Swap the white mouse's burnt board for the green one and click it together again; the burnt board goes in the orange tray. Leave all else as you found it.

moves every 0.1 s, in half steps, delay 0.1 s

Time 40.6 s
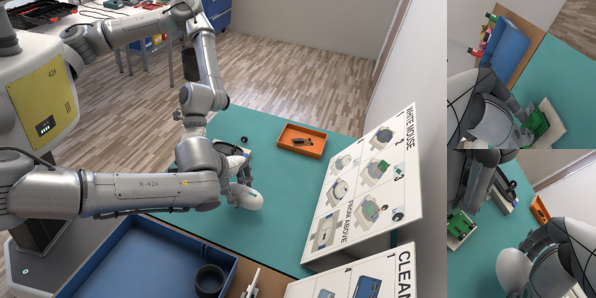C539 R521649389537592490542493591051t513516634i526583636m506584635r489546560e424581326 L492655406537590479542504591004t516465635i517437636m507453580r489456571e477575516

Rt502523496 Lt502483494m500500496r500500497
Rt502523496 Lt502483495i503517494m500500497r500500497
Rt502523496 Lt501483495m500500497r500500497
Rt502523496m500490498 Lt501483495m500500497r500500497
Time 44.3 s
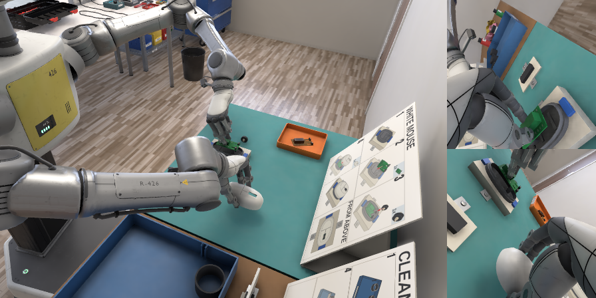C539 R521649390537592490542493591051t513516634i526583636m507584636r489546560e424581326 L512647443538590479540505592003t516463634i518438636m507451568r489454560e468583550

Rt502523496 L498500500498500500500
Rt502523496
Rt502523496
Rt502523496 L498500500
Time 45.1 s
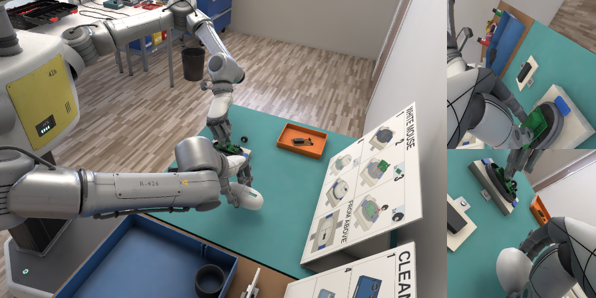C539 R521649390537592490542493591051t513516634i526583636m507584636r489546560e424581326 L512650443538590478540505592003t516463634i518438636m507451568r489454560e468585551

Rt502523496 L498508502500500500500
Rt502523496
Rt502523496
Rt502523496
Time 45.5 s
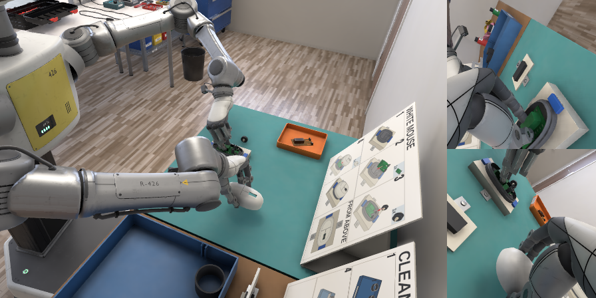C539 R521649390537592490542493591051t513516634i526583636m507584636r489546560e424581326 L512652443538590478540505591003t516463634i518438636m507451568r489454560e469586550

Rt502523496 Lt502488496i501513495
Rt502523496 L498498500t501496499i501504499
Rt503523496 Lt500501500i501500500
Rt503523496 Li501499500
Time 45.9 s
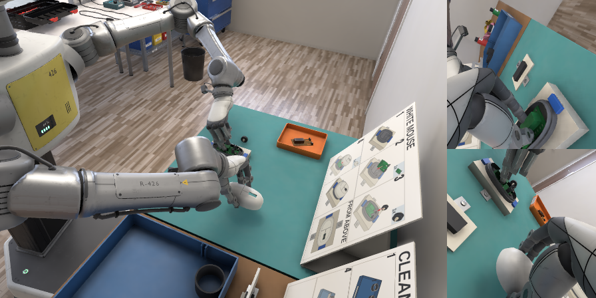C539 R521649390537592490542493591051t513516634i526583636m507584636r489546560e424581326 L512652443538590478540505591004t516464634i518437636m507451568r489454560e469586550

Rt503523496 Li500499500
Rt503523496 Lt500500499
Rt503523496 Lt499503500i499497500
Rt503523496 Lt499506500i498493499m500501503r500501503
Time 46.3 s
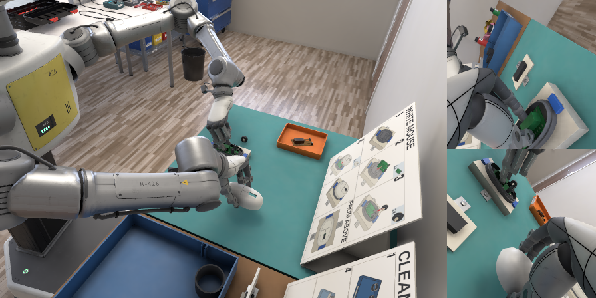C539 R521649390537592490542493591051t513516634i526583636m507584636r489546560e424581326 L512652443538590478540505591006t516465634i518435636m507451568r489454560e469586550

Rt503523496 Lt499505500i498494499r500502506
Rt503523496 Li499497500m500501508r500503507
Rt503523496 Lm500500505r500501506
Rt503523496 L498492500m500500503r500500505
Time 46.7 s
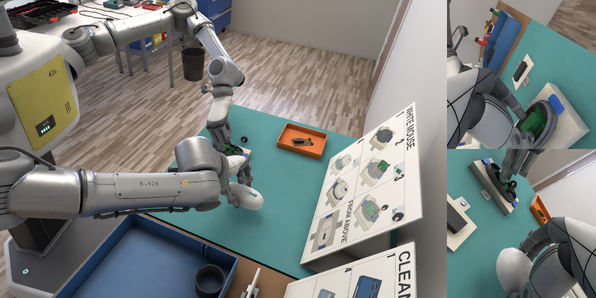C539 R521649390537592490542493591051t513516634i526583636m507584636r489546560e424581326 L512652443538590478540505591010t516468633i516431635m507453574r489457567e469586550

Rt503523496 L498486500t499504501i500498500m499500502r500500503
Rt503523496 L498478500t500502501i500499500m499500502r500500502
Rt503523496 L500472502t500499501i500501500m500500502
Rt503523496 L507472511i500501500m500500502
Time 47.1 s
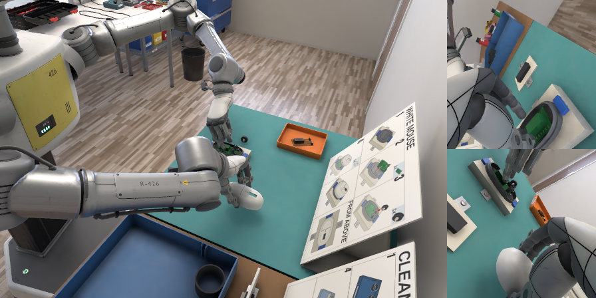C539 R521649390537592490542493591051t513516634i526583636m507584636r489546560e424581326 L512649443538590478540505591015t515472634i517429636m507453577r489456571e468585550

Rt503523496 L518478522m500500502
Rt503523496 L530490536t500499500m500500502
Rt503523496 L539502549502502500500m500500502
Rt503523496 L542506553
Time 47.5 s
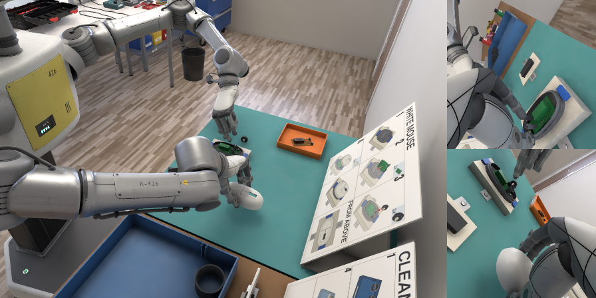C539 R521649390537592490542493591051t513516634i526583636m507584636r489546560e424581326 L517646449537590478541505591012t515470635i517430636m507453579r489456571e467584553

Rt503523496 L542508551
Rt503523496 L537510545
Rt503523496 L528512535
Rt503523496 L516514522
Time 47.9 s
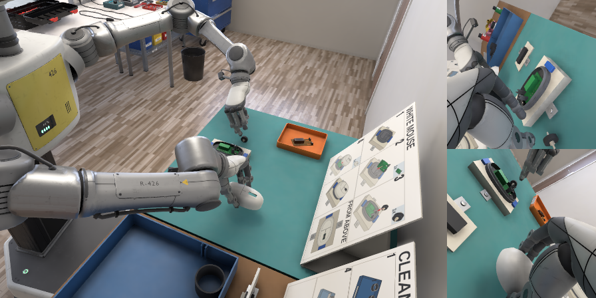C539 R521649390537592490542493591051t513516634i526583636m507584636r489546560e424581326 L526648460537590478541505591012t515470635i517430636m507453580r489456571e466589556

Rt503523496 L507514509
Rt503523496 L502508502
Rt503523496 L498502500500502500500
L498498500
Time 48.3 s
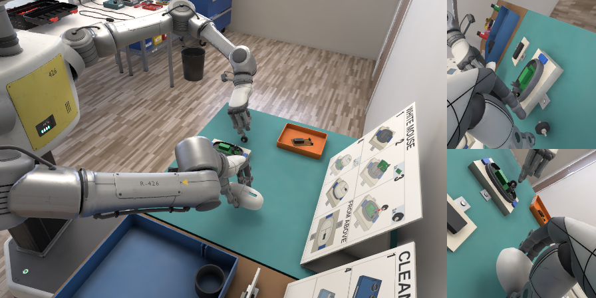C539 R521649390537592490542493591051t513516634i526583636m507584636r489546560e424581326 L528651462537590479541505591012t515470635i517430636m507453580r489456571e466591557

hold
L498498500500498500500
L498510500500494498500
L498522500502492498500
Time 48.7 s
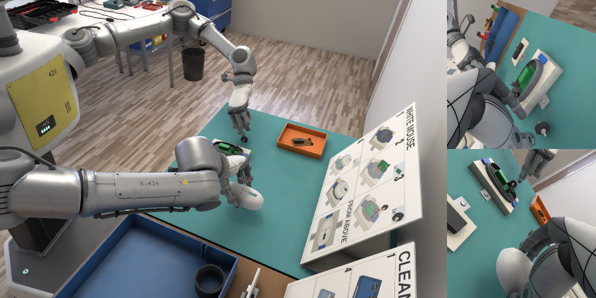C539 R521649390537592490542493591051t513516634i526583636m507584636r489546560e424581326 L528651462537590479541505591012t515470635i517430636m507453580r489456571e466591557

L496524500502494500500
L496518500
L498510500
hold
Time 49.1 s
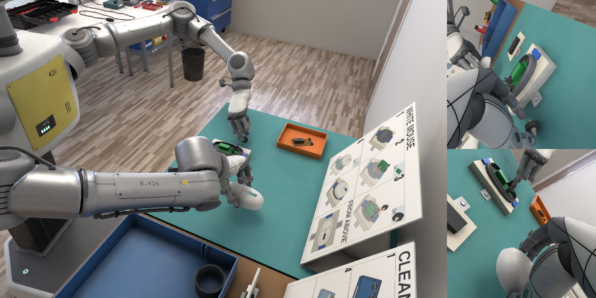C539 R521649390537592490542493591051t513516634i526583636m507584636r489546560e424581326 L528656462538591481538504593012t515470635i517430636m507453580r489456571e466593557

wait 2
Lt501495500i500504500
Lt501493500i500505500
Lt501493500i500505500
Lt501494500i500506500
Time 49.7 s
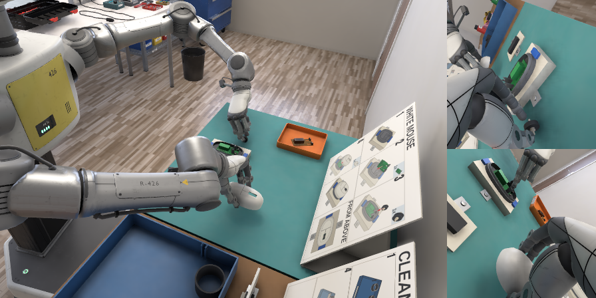C539 R521649390537592490542493591051t513516634i526583636m507584636r489546560e424581326 L528656462538590481538504593006t516465635i517433636m507453580r489456571e466593557

Lt501494500i501506500
Lt501494500i501506500
Li501505500
Lt501495498i501505498m500500499
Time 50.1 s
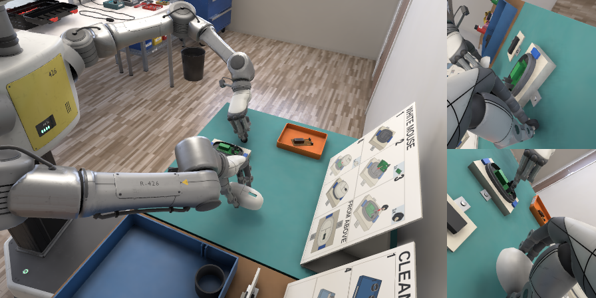C539 R521649390537592490542493591051t513516634i526583636m507584636r489546560e424581326 L528656462538590481538504593000t517459635i517439636m507453580r489456571e466593557

Lt501491496i502509496m500500497r500500497
Lt501489495i501511495m500500496
Lt501489496i501511496r500500497
Lt501489497m500500497r500500497
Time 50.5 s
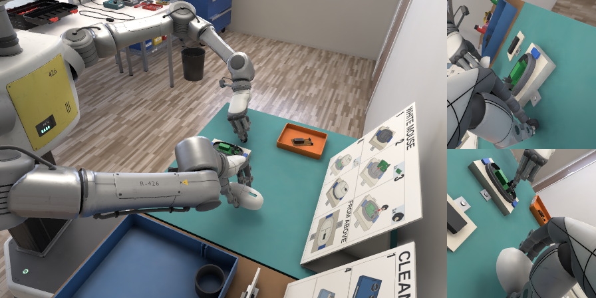C539 R521649390537592490542493591051t513516634i526583636m507584636r489546560e424581326 L528656462538590481538504593000t517459634i518440635m507453577r489456569e466593557

Lt501489497m500500497r500500497
hold
Lt501489497m500500497r500499497
L498492500
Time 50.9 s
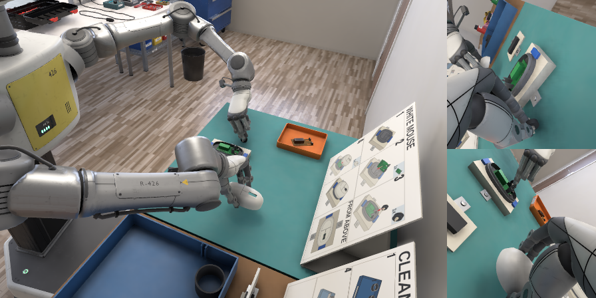C539 R521649390537592490542493591051t513516634i526583636m507584636r489546560e424581326 L528656462538590481538504593000t517458635i517440635m507453574r489456565e466593557

L498480500t501489496m500500497r500499497
L495470495
L491468489t501489496m500500497r500499498
L487466476
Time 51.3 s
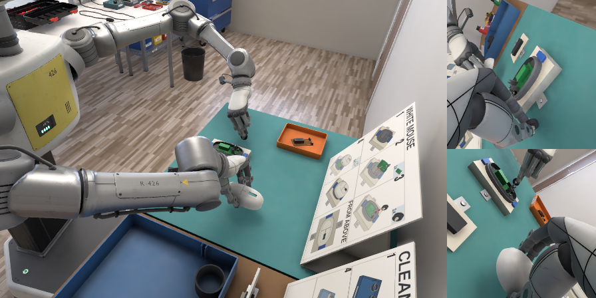C539 R521649390537592490542493591051t513516634i526583636m507584636r489546560e424581326 L527652462538590481538504593000t517458634i517440636m507452571r489455562e466591557

L479464459
L472464446t501489497m500499498r500499499
L469464438
L471470440
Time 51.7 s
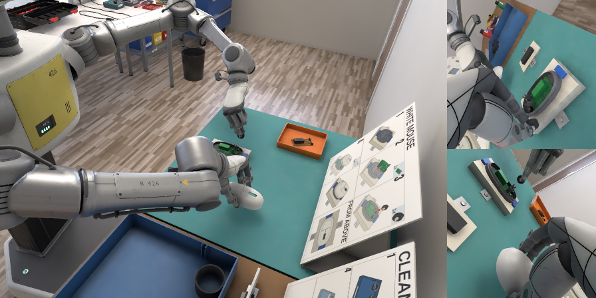C539 R521649390537592490542493591051t513516634i526583636m507584636r489546560e424581326 L523645452538590481538504593000t517458635i517440636m507452568r489454560e467586554

L474480447e512478465
L481490459
L487502476
L491508489
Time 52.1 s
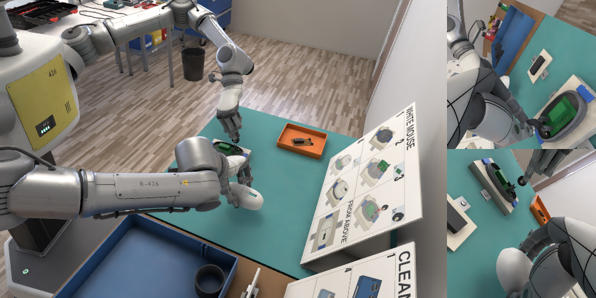C539 R521649390537592490542493591051t513516634i526583636m507584636r489546560e424581326 L518641442538591481538504593000t517458635i517440636m507451567r489453560e469580547

hold
L498500500
hold
hold
L498510500500502500500
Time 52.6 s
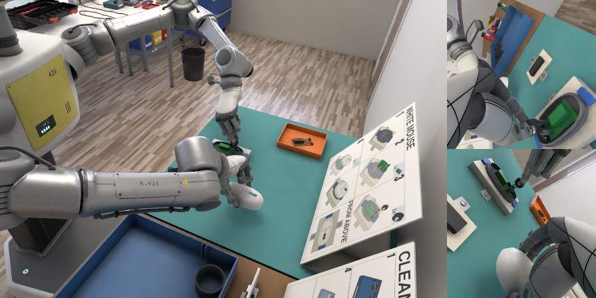C539 R521649390537592490542493591051t513516634i526583636m507584636r489546560e424581326 L518643441538591481538504593000t517458635i517440636m507451567r489453560e470581546

L500520500
L500522500
L498518500
hold
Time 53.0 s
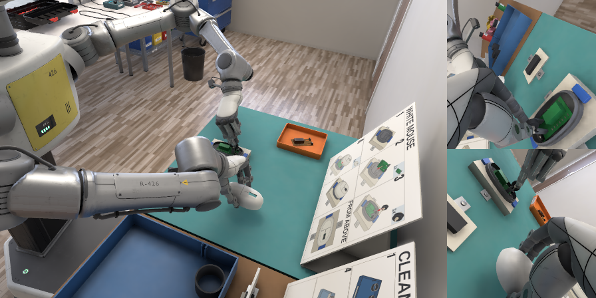C539 R521649390537592490542493591051t513516634i526583636m507584636r489546560e424581326 L518646441538591481539504592000t517458635i517440636m507451567r489453560e471583545

hold
hold
Lt501492497i502508497
Lt500497499i500503499
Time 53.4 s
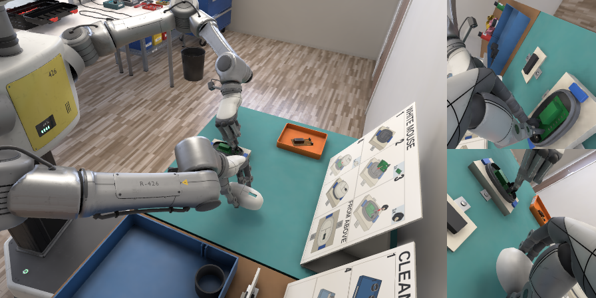C539 R521649390537592490542493591051t513516634i526583636m507584636r489546560e424581326 L518648441538591480539504592000t517458635i517440636m507451567r489453560e471584545

Lt500501500i500499500
hold
Lt500501500i500499500
Lt500501500
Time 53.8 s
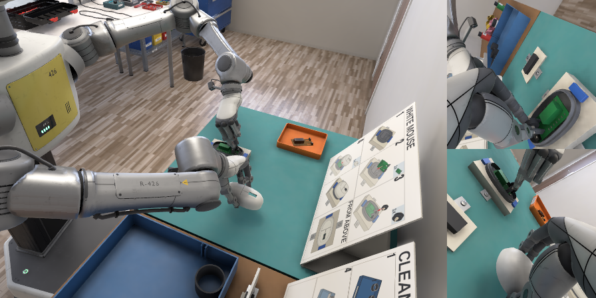C539 R521649390537592490542493591051t513516634i526583636m507584636r489546560e424581326 L518648441538591480539504592000t517460635i517438636m507451567r489453560e471584545

Lt499503500i499497500
Lt499508500i499494500m500501503r500501503
Lt499506500m500501505r500501505
Li500497500m500501508r500501506
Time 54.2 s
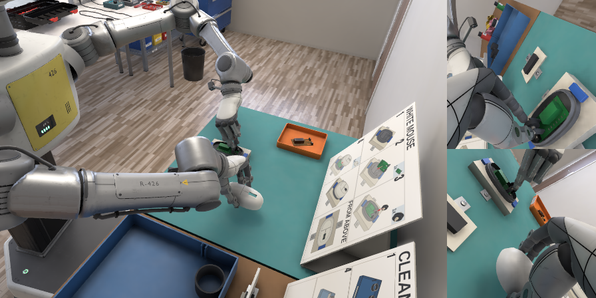C539 R521649390537592490542493591051t513516634i526583636m507584636r489546560e424581326 L518648441538591480539504592004t516463635i517435636m507452568r489454561e471584545

Lm500501506r500501506
Lm500499504r500501505
Lm500500502r500502504
L498494502m499500502
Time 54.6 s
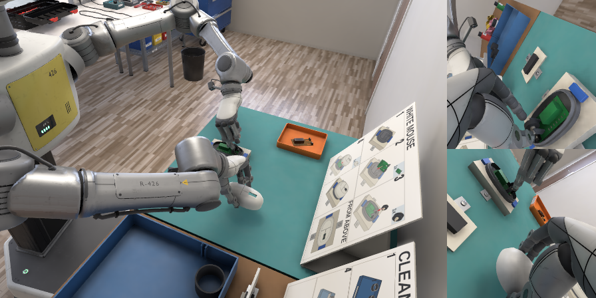C539 R521649390537592490542493591051t513516634i526583636m507584636r489546560e424581326 L518648441538591480539504592008t516467635i517432636m507453576r489455569e471584545

R498496504 L498488502m499501503
R494496515 L498482500m500500502
R493494529 L500480502m500500502
R490492547498500498500 L505476513
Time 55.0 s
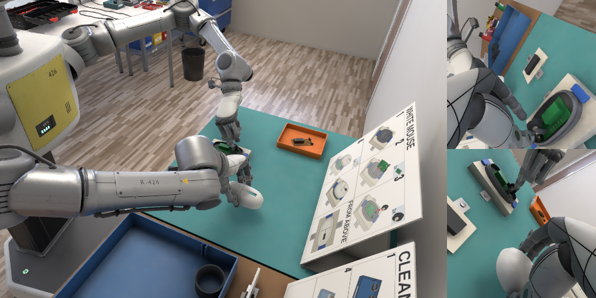C539 R520649391537592490542493591051t513516634i526583636m507584636r489546560e424580327 L518646441538591481539504592008t516467635i517432636m507453579r489457571e470583546

R487492561496500496500 L511476527500502500500
R483488577496500496500 L518484548
R482486588495500495500 L526494568
R481486594495502493500 L533498580500502500500
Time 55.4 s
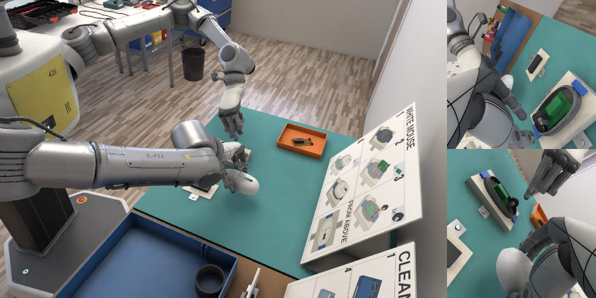C539 R518648404539591488542494591051t513516634i526583636m507584636r489546560e428572334 L521642447537591480540504592008t516467635i517432636m507453580r489457571e469582549

R480484598495502493500 L536500589500504500500
R478484598495502495500 L536500589
R479486594495502495500 L535498581500502500500
R480490586495500495500 L530498568
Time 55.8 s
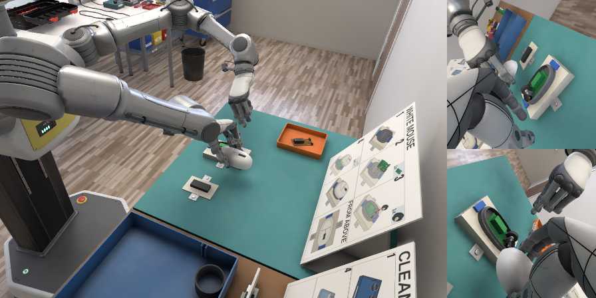C539 R514645425543589484543495590051t513516634i526583636m507584636r489546560e433553358 L529642465537591479541504591008t516467635i517432636m507453580r489457571e464586558

R483494577496500496500 L522498553
R487510557 L514496536
R490524537 L509498523
R494528517e514514532 L505500511
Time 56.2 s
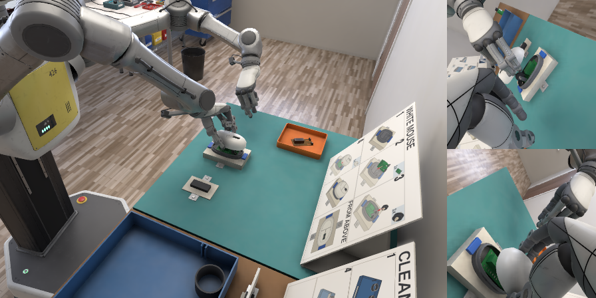C539 R511645441545587481543497590051t513516634i526583636m507584636r489546560e433542384 L534642478537591478542505591008t516467635i517432636m507453580r489457571e462589562

R495522505e515518512
R496512500e510514501 L498496498
Re508510499
hold
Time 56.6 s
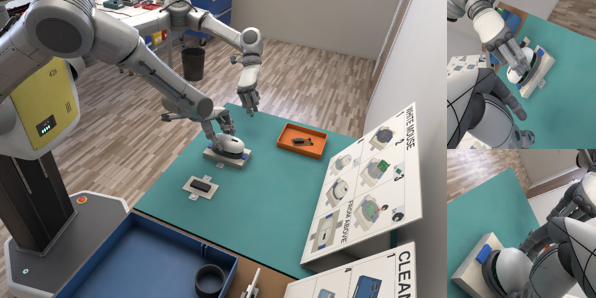C539 R511650444545587482543497590051t513516634i526583636m507584636r489546560e434543389 L535642480537591479542504591008t516467635i517432636m507453580r489457571e462589562

hold
hold
hold
hold
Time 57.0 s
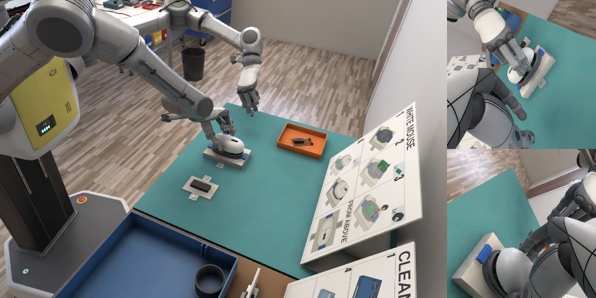C539 R511650444545587482543497590051t513516634i526583636m507584636r489546560e434543389 L535642480537591479542504591008t516467635i517432636m507453580r489457571e462589562

hold
hold
hold
hold
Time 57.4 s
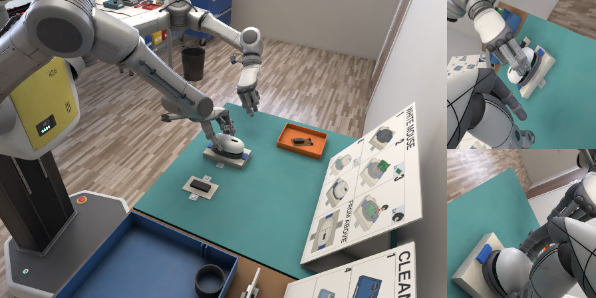C539 R511650444545587482543497590051t513516634i526583636m507584636r489546560e434543389 L535642480537591479542504591008t516467635i517432636m507453580r489457571e462589562

hold
hold
hold
hold
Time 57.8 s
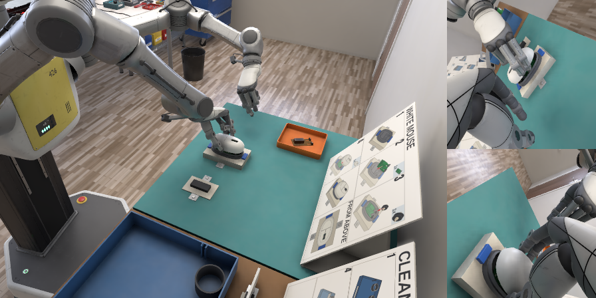C539 R511650444545587482543497590051t513516634i526583636m507584636r489546560e434543389 L535642480537591479542504591008t516467635i517432636m507453580r489457571e462589562

hold
hold
hold
hold
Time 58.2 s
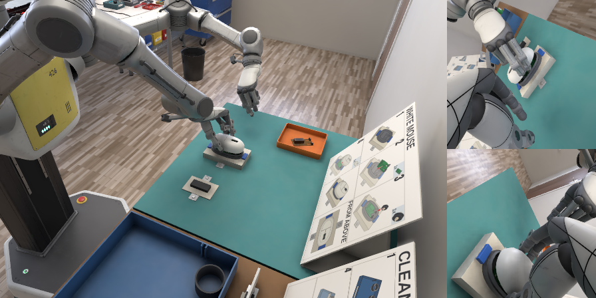C539 R511650444545587482543497590051t513516634i526583636m507584636r489546560e434543389 L535642480537591479542504591008t516467635i517432636m507453580r489457571e462589562

hold
hold
R498508502500500498500e507510507
R500516502498502496500t506539489i499482496m499482495r500500502e510512517
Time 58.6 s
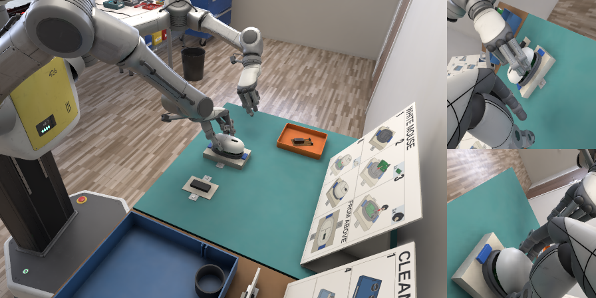C539 R511650444545587482543497590051t513516634i526583636m507584636r489546560e434543389 L535642480537591479542504591008t516467635i517432636m507453580r489457571e462589562

R500516500t509557476i498472492m499472490e511514513
R498512498t510561471i497468490m499469488r500500501
R496506500t510561471i496467490m499468488
R496500500t510561471r500500499
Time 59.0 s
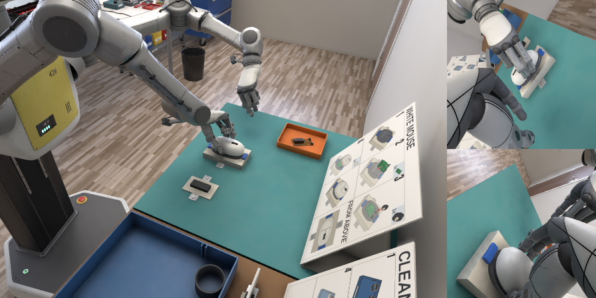C539 R511653444547586480544497590050t513517634i527583635m507584635r489546561e435544392 L535642480537591479542504591008t516467635i517432636m507453580r489457571e462589562

Rt510561470
Rt510561470
R498502500t510561470
R498506500t510561470
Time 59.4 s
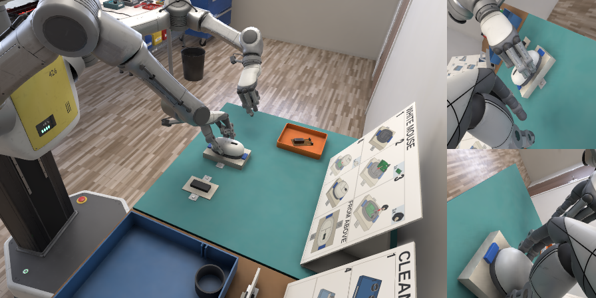C539 R511653444547586481544496590050t513517634i527582635m507584635r489546560e435544393 L535642480537591479542504591008t516467635i517432636m507453580r489457571e462589562

R498510500t510561470
R498516498t510562470e514520487
R498520498t510562470
R496524498t509562471m499469488
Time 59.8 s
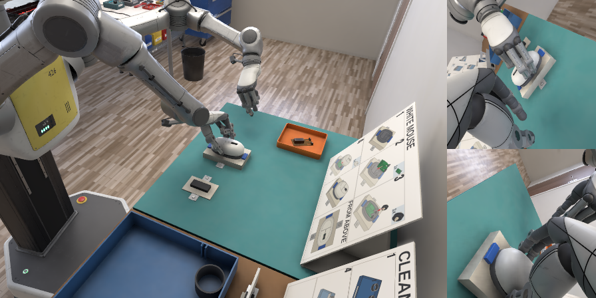C539 R511653444548586481544496590050t513517634i526582635m507583635r489546560e436545393 L535641480537591479542504591008t516467635i517432636m507453580r489457571e462589562

R498530498t509562471
R498532498t509562471e520530488
R496534496t509562471e520530486
R496534496t509563471e517526492
